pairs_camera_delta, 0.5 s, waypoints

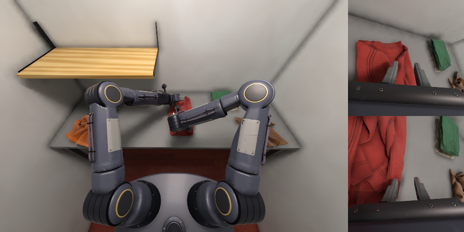R 111 46 729, 46 6 89, 80 -46 -38, 36. L 48 -119 847, 65 -8 76, 75 -13 -65, 36. Base. Head 0 52. Camera 1469, 0 -61 -79

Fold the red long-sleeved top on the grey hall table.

R: position x=+31 y=-33 z=+8 rotation rx=+1.5 ry=-14.5 rz=+4.3 grip=+3 | L: position x=-24 y=-14 z=+3 rotation rx=+3.2 ry=-3.3 rz=+15.3 grip=+5 | base forward=+0 left=+0 turn_left=+0.0 | head pan=+0.2 tilt=-0.1
